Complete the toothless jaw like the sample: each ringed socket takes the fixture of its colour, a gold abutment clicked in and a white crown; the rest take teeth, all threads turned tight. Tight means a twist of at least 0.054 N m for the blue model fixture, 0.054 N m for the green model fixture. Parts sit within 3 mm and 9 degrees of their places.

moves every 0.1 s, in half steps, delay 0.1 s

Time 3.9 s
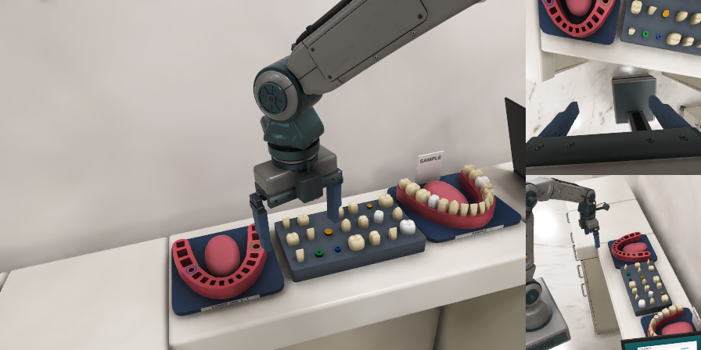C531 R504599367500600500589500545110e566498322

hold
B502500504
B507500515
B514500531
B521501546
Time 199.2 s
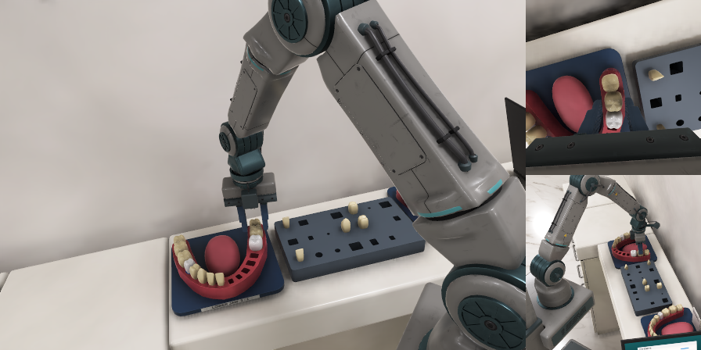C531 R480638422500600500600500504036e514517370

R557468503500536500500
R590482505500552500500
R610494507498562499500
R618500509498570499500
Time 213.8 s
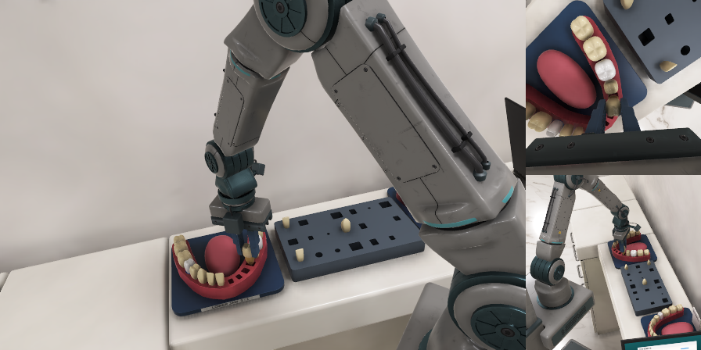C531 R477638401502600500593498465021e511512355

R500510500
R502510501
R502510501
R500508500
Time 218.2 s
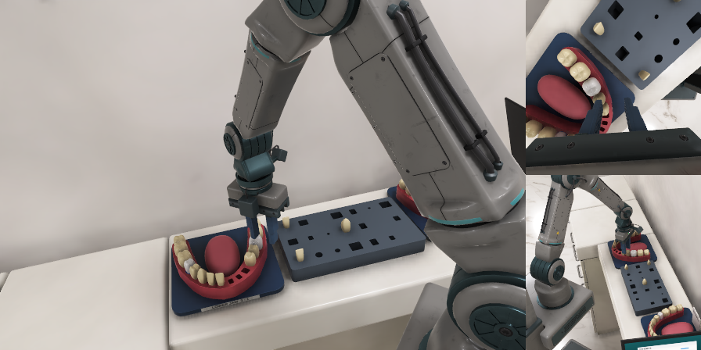C531 R489632406501600500585499447033e516508354

R606500545502552501500
R607500543502554501500
R607498543500552500500
R598500543500550500500
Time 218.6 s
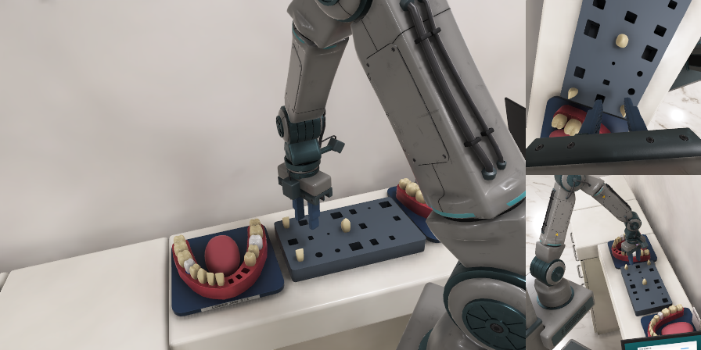C531 R512632415501600500558500418033e524506358

R587502538502548501500
R569504529502542501500
R550508522500536500500
R527508514500522500500
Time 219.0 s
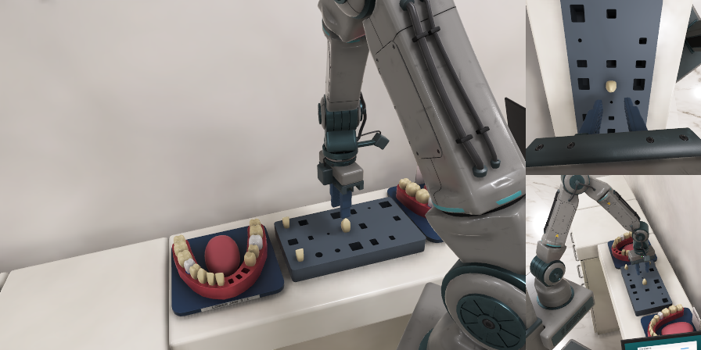C531 R529633422500600500527500404033e528507363

R509502505501508498500
hold
hold
R498526501499500502500
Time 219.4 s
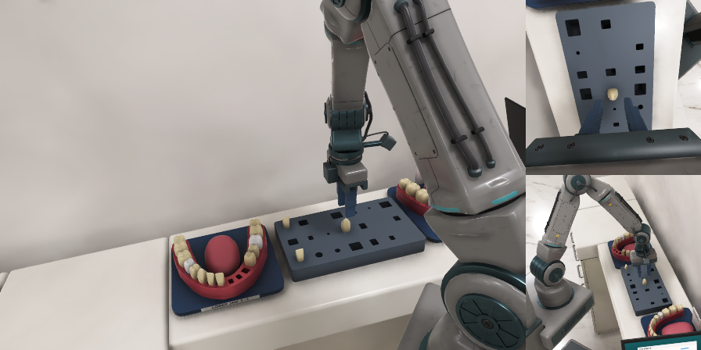C531 R532633423501600500520500402033e528508365

R498550501
R499554502
R500544500
R500532500
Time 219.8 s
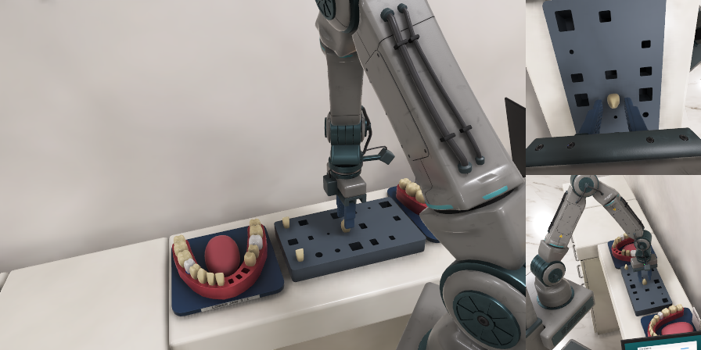C531 R531643424500600500520500402033e526512371

R500522500
R500512500
R500506500
R500502500
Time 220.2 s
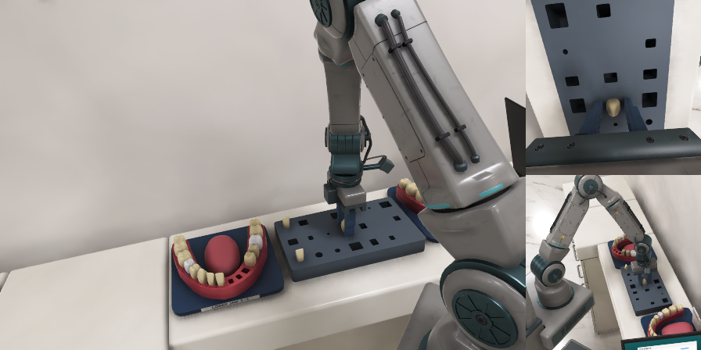C531 R531647424500600500520500402033e525514375

hold
R500500500500498500467
hold
R500500500500500500500
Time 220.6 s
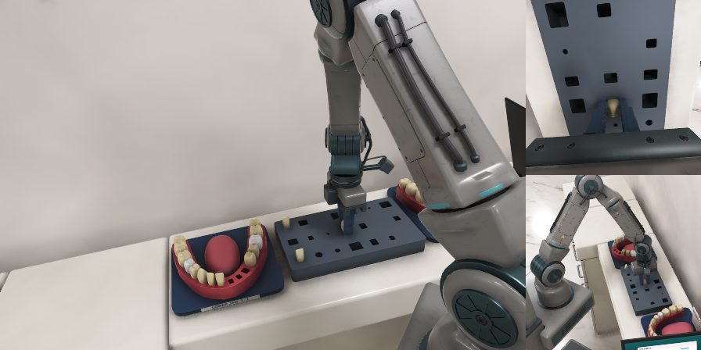C531 R531647424500600500521500402020e525515375

hold
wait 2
R500480500
R500458500
R501438498
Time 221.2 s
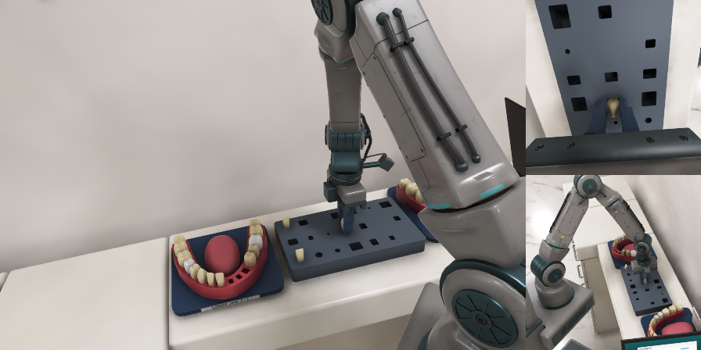C531 R531644424500600500520500402019e526514374

R495428497500498500500
R473430486500490500500
R447440473500480500500
R420466460500470500500
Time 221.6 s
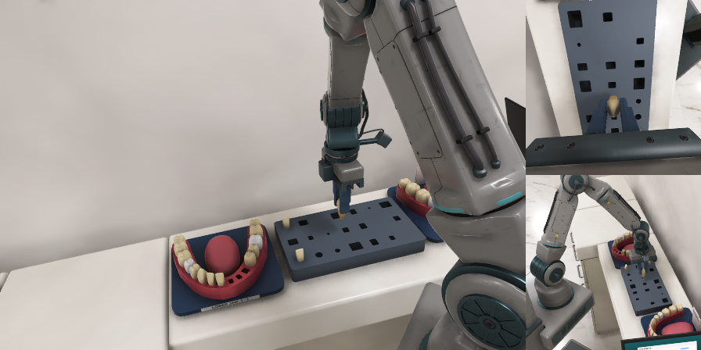C531 R527630422500600500525501403019e528507363

R399488450498464499500
R390498446498462499500
R390500446500460500500
R392500446500458500500
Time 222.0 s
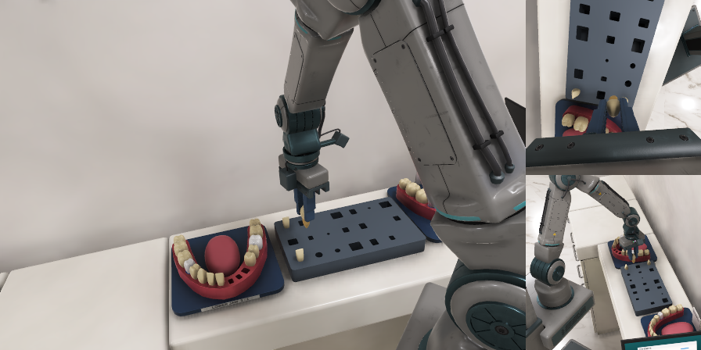C531 R505626411500600500551500414019e525504353

R394500447500458500500
R401502451499460502500
R414500456499462502500
R435500466499468502500
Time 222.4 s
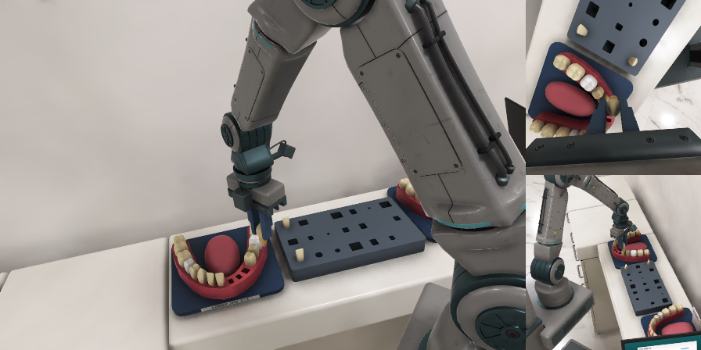C531 R483627400500600500575500434019e519505348

R455502476500474500500
R476502489
R494502498500496500500
hold
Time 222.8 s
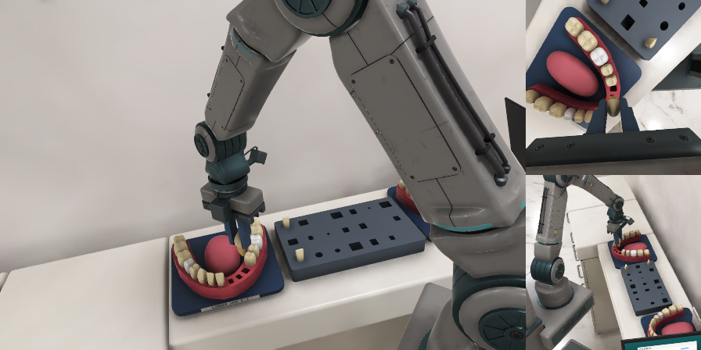C531 R475627396500600500584500446019e515506347

hold
R500520500
R500540500
R499552502
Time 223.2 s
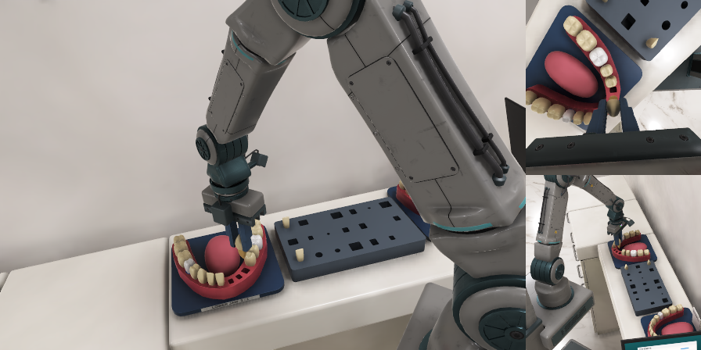C531 R475630396500600500584500446019e514507347

R500552500
R500548500
R500542500
R500530500
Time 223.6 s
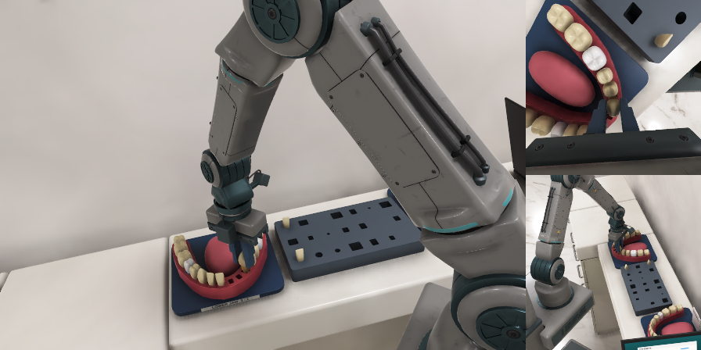C531 R475641396500600500584500446019e508512352

R502520501
R500510500
hold
hold
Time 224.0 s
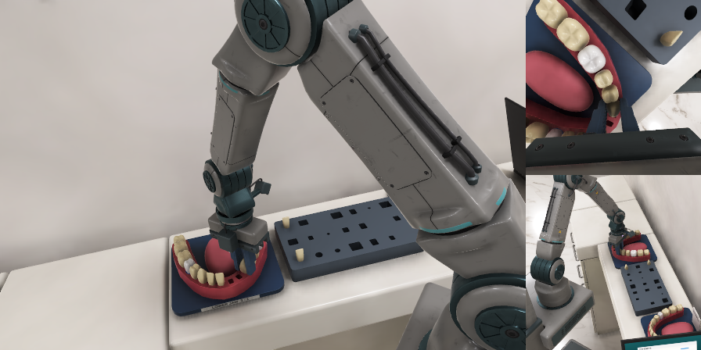C531 R475645396500600500584500446019e506514354

R500500500499500502510
R500500500499500502507
hold
R500500500
R500498500
R502484501
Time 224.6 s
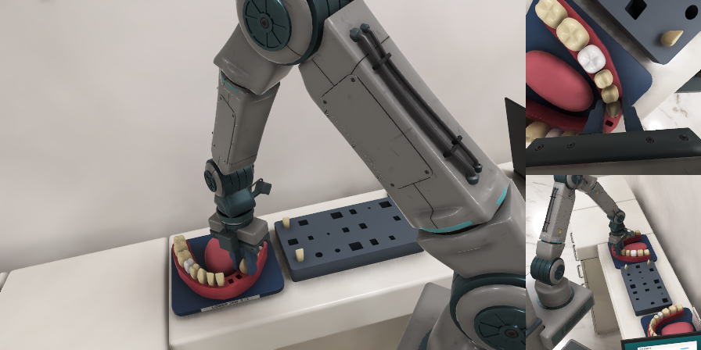C531 R475645396499600500584501446026e506514354

R500468500
R500452500
R506444502501504498500
R527452507500518500500
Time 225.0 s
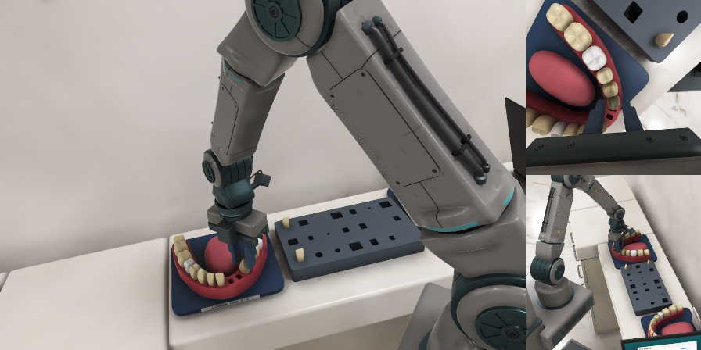C531 R475638396499600500584501446026e510511351

R550466513500536500503
R576482518498550499500
R589494522498558499500
R587504523500562500500
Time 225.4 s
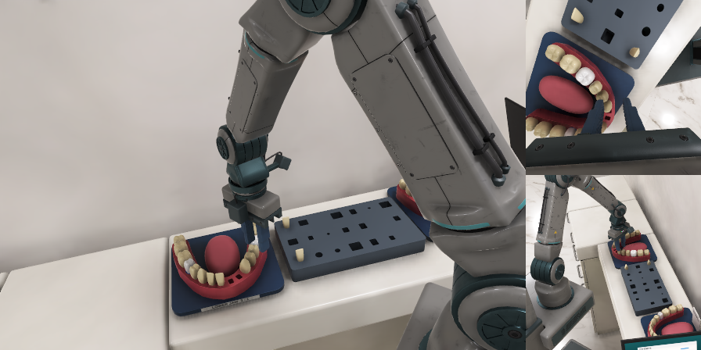C531 R485631399499600500569500427029e517506348

R573508520500560500500
R551514511501552498500
R533518507501544498500
R515512504500526500500
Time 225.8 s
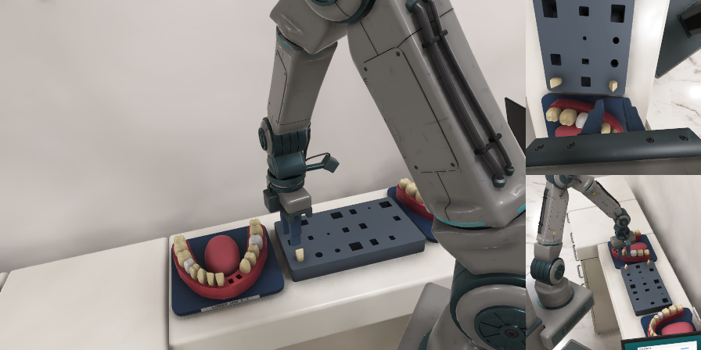C531 R501632402499600500531500405029e520505349

hold
hold
hold
R499524502
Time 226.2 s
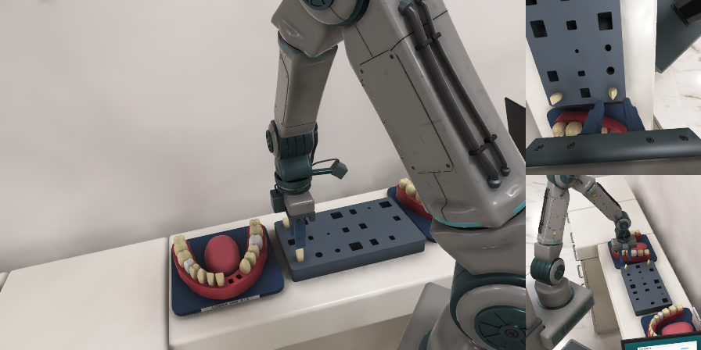C531 R503634403499600500520500402029e519505350

R501546502501498498500
R499550502
R499542502
R500532500
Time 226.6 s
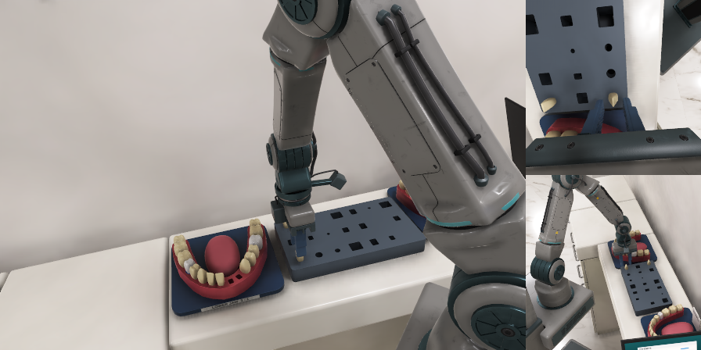C531 R503641403500600500520500402029e515509355

R500522500
R500512500
R500506500
hold
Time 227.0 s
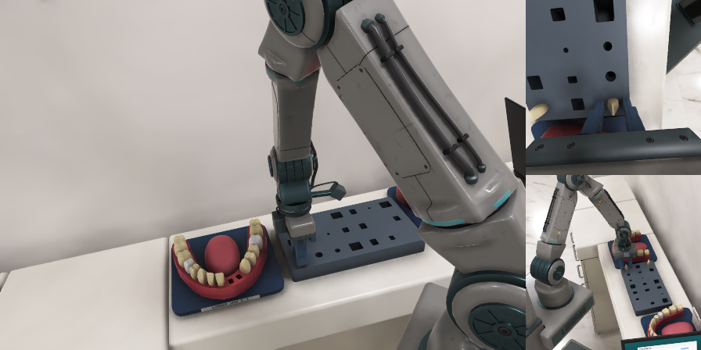C531 R503647403500600500521500402029e513512359

hold
R500500500500500500471
hold
hold
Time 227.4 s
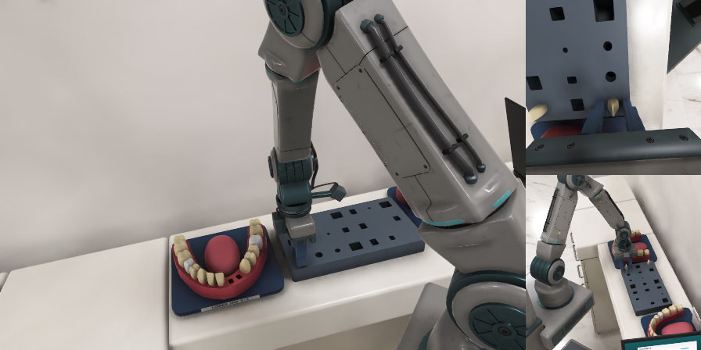C531 R503647403500600500520500402024e513512359

hold
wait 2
R500480500
R500458500
R501438498
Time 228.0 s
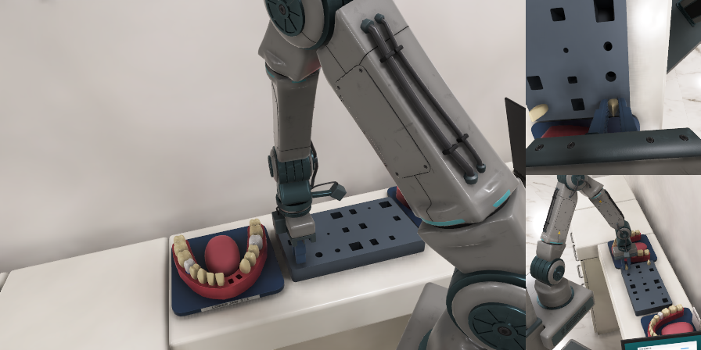C531 R503646403500600500521500402015e513511358

R497428497500498500500
R473428491498488499500
R447440480498476499500
R421466471500466500500
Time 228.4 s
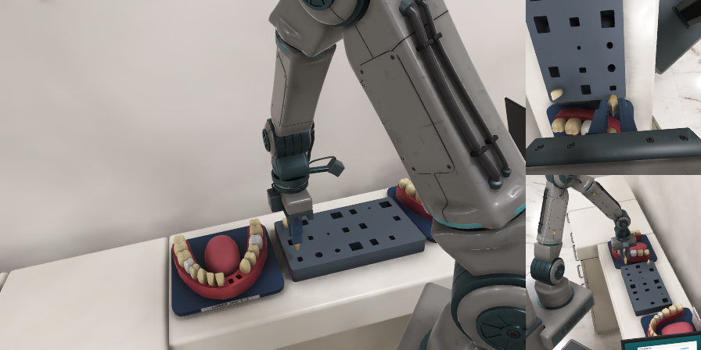C531 R501631402500600500524500403015e520505348

R404488464500462500500
R404498464500458500500
R415502469500458500500
R436502477500464500500
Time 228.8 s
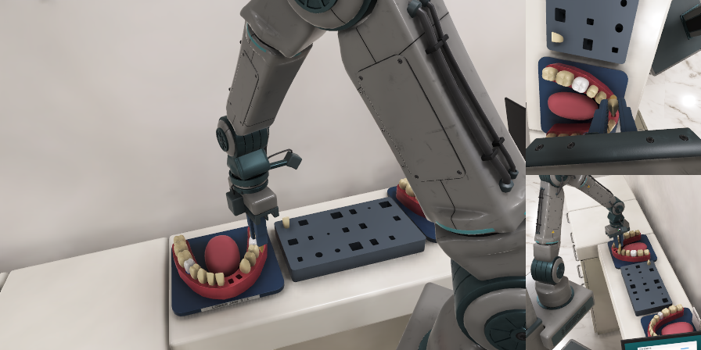C531 R482626395500600500551500414015e516505343

R455504484499472502500
R477502492499484502500
hold
R500500500
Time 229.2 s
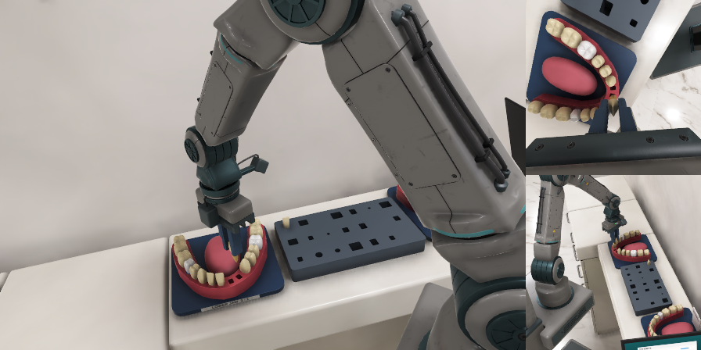C531 R471627392500600500568500426015e512507342

hold
R500504500
R500520500
R499540502
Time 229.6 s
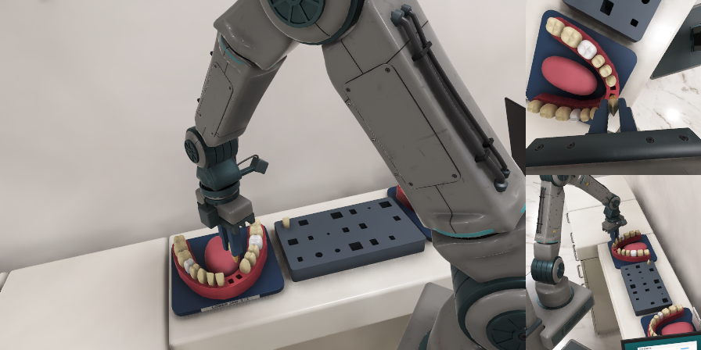C531 R471628392500600500568500426015e512507343

R499552502
R502552501
R502548501
R500540500
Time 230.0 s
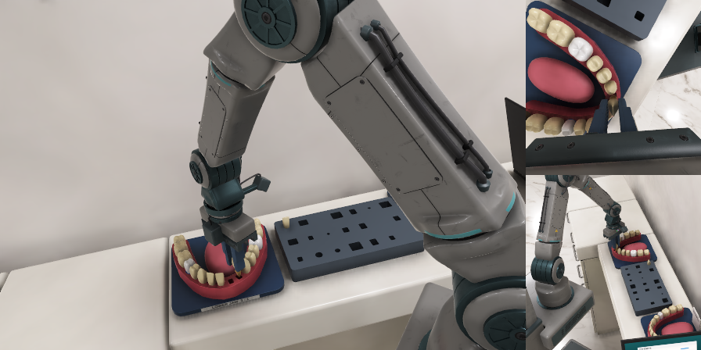C531 R471639392500600500568500426015e507511346

R500530500
R500520500
R500510500
hold
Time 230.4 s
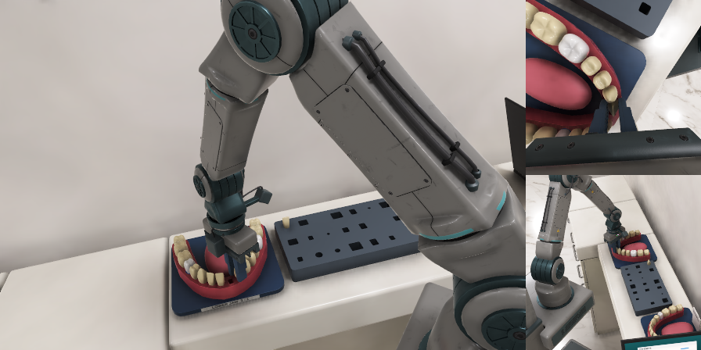C531 R471645392500600500568500426015e503515349

hold
R500500500500500500510
R500500500500500500507
hold
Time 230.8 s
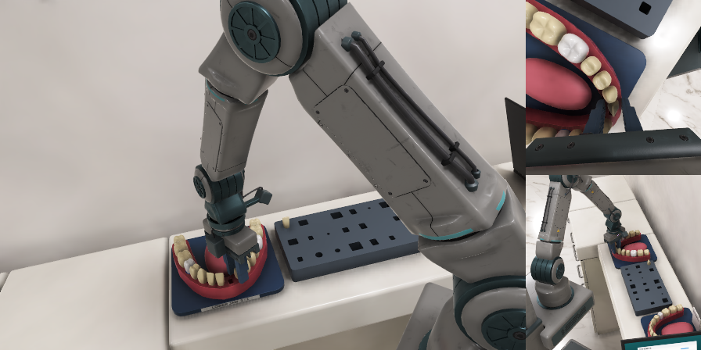C531 R471645392500600500568500426025e503515349

hold
R500494500
R500480500
R500466500
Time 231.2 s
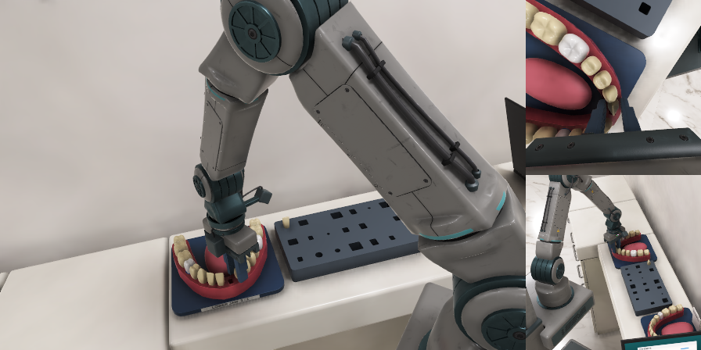C531 R471644392500600500567500426022e503515349

R502454501
R509452513500504500500
R524460535500514500500
R541474563500522500507
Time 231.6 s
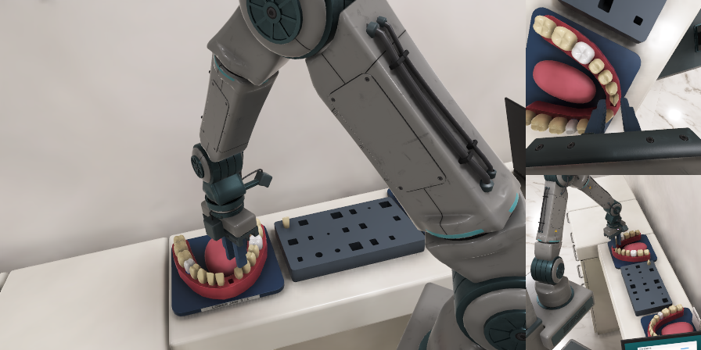C531 R473634394500600500566500424022e508510346

R556488585500528500500
R563498596500530500500
R564500600500532500500
R562502595500534500500
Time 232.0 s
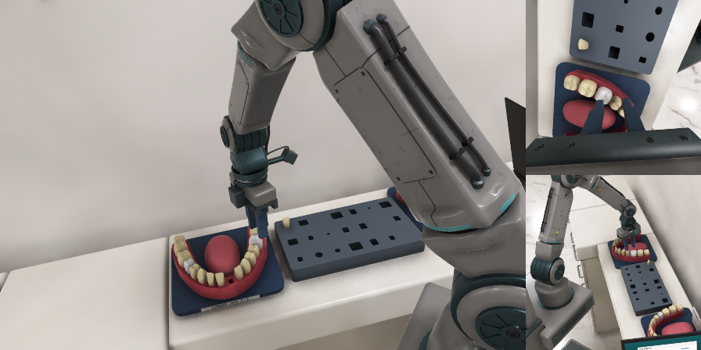C531 R485632412500600500548500412029e511511353

R556502585500534500500e507518552
R544506568500530500500
R531510548500524500500
R518510527501516498500
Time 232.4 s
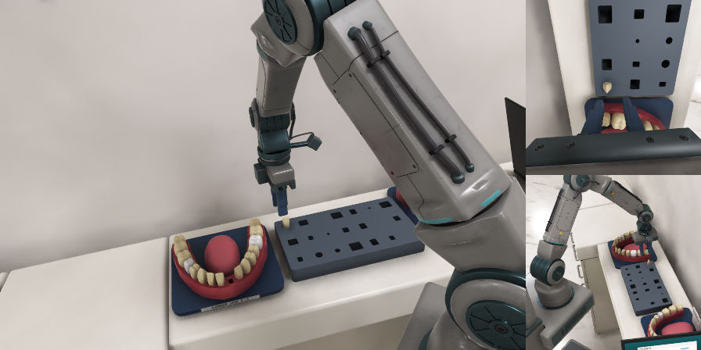C531 R496633429499600500526500403029e512515364

hold
R501500502502502501500
hold
hold
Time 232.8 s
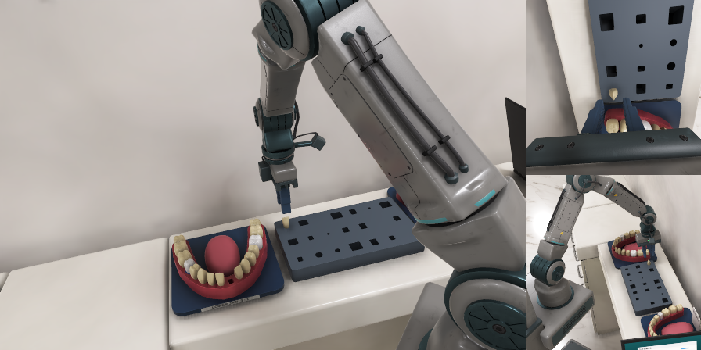C531 R498634432500600500520500402029e511517366

R500524500
R500546500
R499550502
R500542500
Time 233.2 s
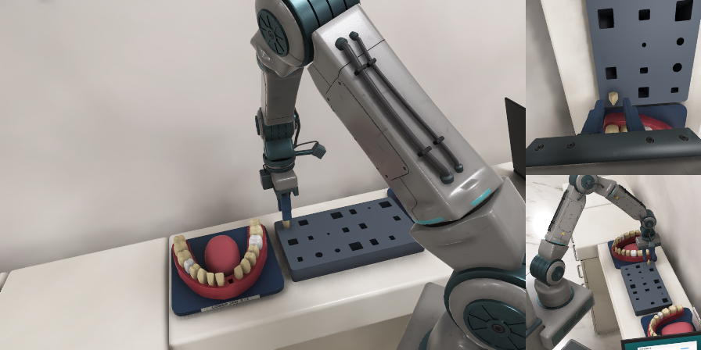C531 R498640432500600500521500402029e510519368

R501532498
R500522500
R500514500
R500506500
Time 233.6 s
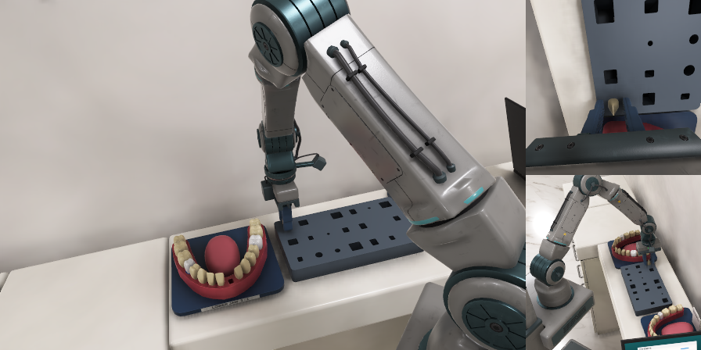C531 R498647432500600500521500402029e508522372

hold
R500500500500500500471
hold
hold
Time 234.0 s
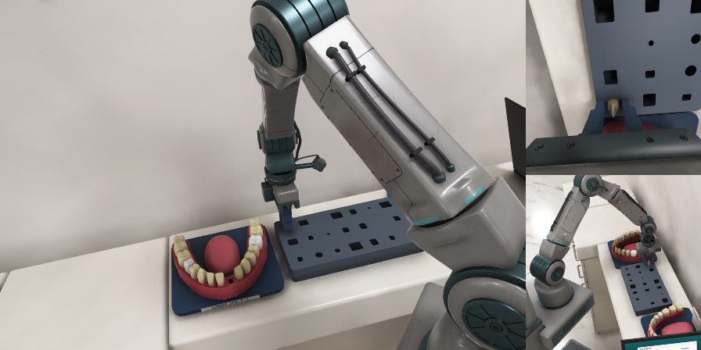C531 R498647432500600500521500402016e508523372

hold
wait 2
R500480500
R500458500
R502438499
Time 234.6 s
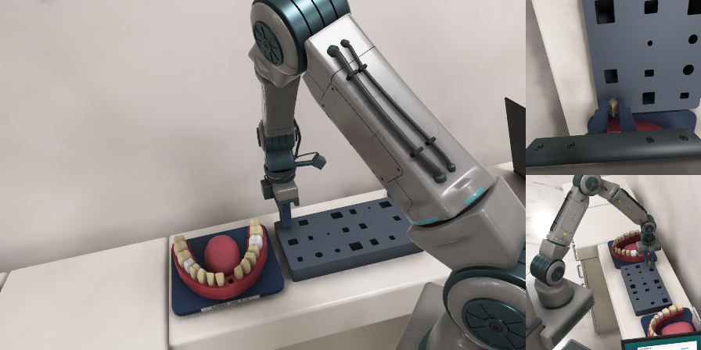C531 R498644432500600500520500402015e508522371

R499426496
R480428474500496500500
R463440447500494500500
R444466421498492499500
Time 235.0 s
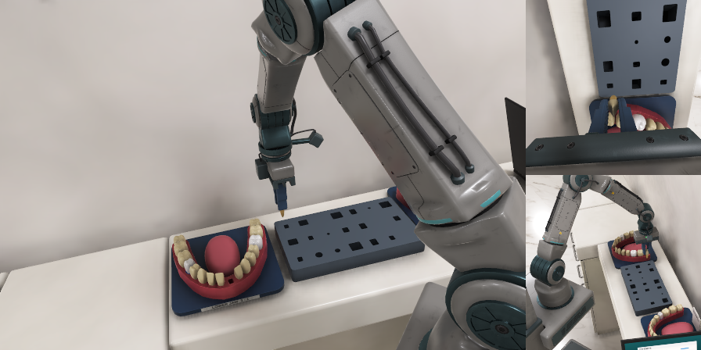C531 R495629428499600501522501403015e512515363

R434488406498488499500
R430500398500488500500
R430500398500488500500
R434500406498488499500
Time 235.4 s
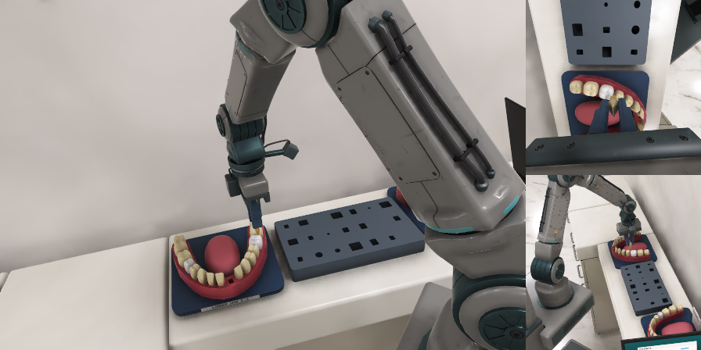C531 R480626407500600500530501405015e512509350

R441502418498488499500
R455504436500490500500
R468504456500492500500
R483502477
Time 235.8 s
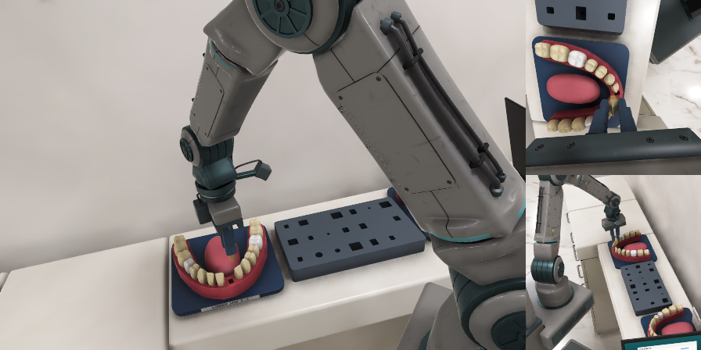C531 R469627391500600500538500408015e510508340

hold
hold
hold
R501520502
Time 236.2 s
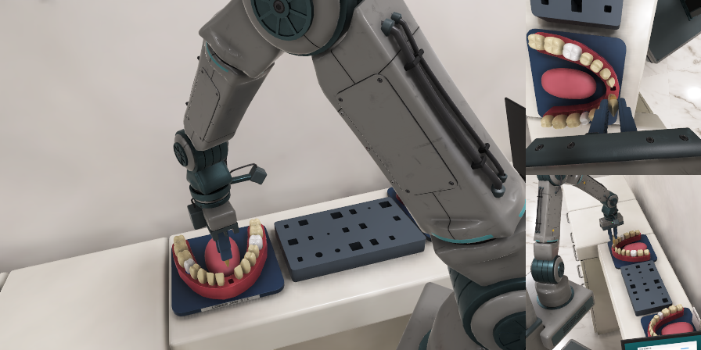C531 R468627389500600500539500408015e509508339

R501542502499498502500
R500552500
R500552500
R500548500
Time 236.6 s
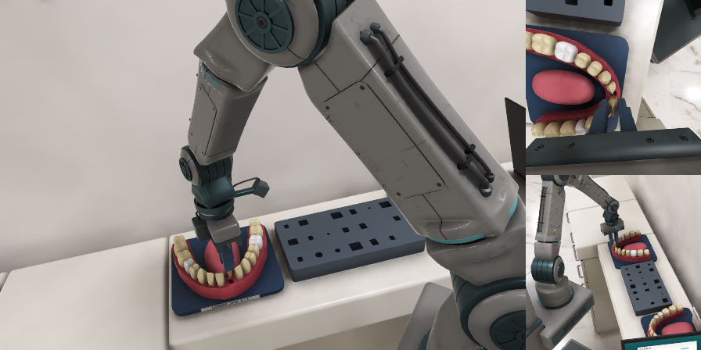C531 R468636389500600499540500408015e505511342

R499542502
R500530500
R502520501
R502510501
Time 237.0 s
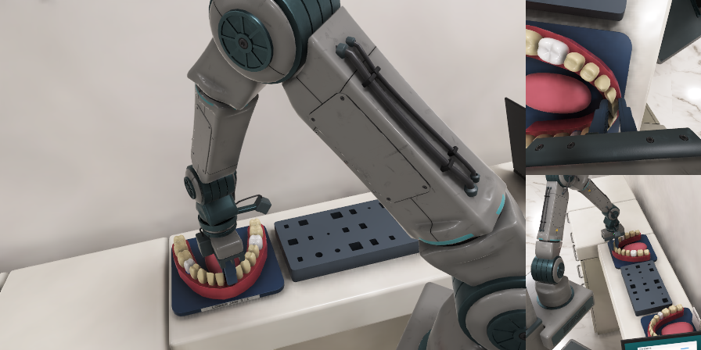C531 R468644389499600500540500408015e501515345

hold
hold
R500500500
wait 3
R500500500500500500510
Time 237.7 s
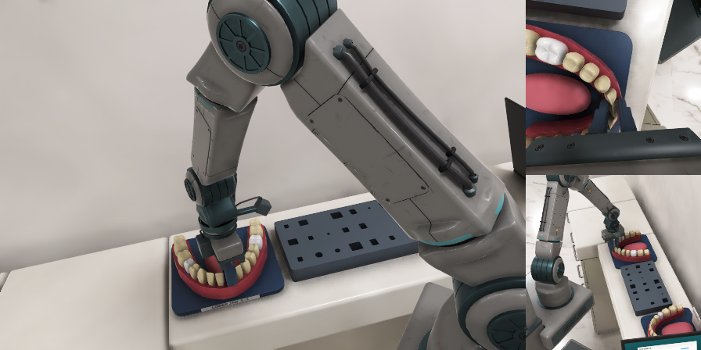C531 R467644390499600500540500408015e500516345

R500500500500500500508
hold
hold
R502494501
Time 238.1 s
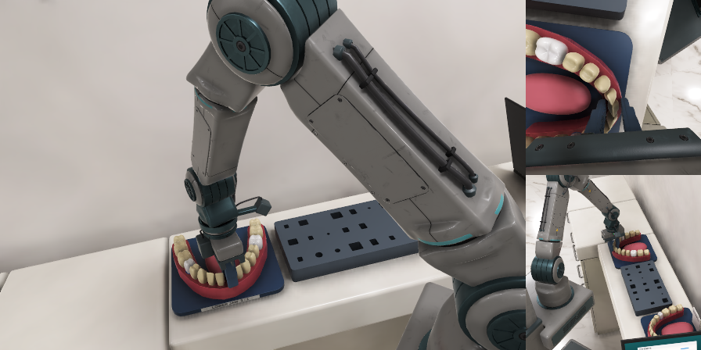C531 R467644390499600500540500408023e500516345

R502484501
R502470501
R500456500
R501450498500492500500
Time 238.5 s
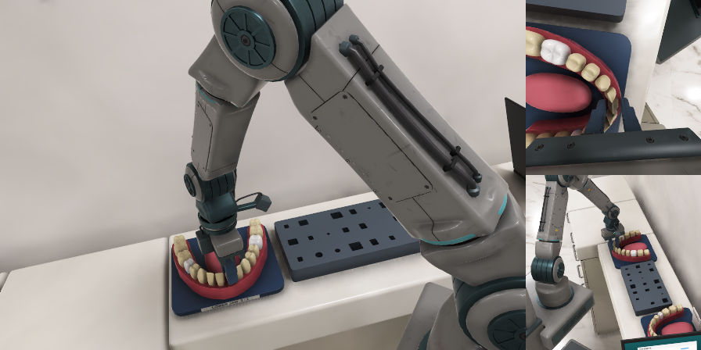C531 R468641390499600500540500408023e502514344

R500456500500472500500
R503458503501452498540
R505452505501436498540
R507444506500426500540
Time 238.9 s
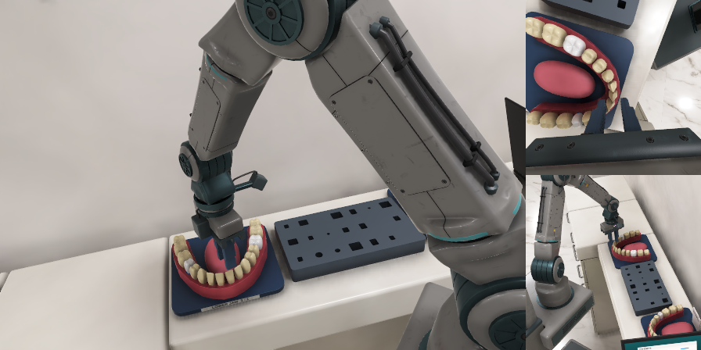C531 R468631390500600500557500418035e508509342

R512442509500418500527
R515442512500412500500
R519442515500408500500
R521446516501408498500
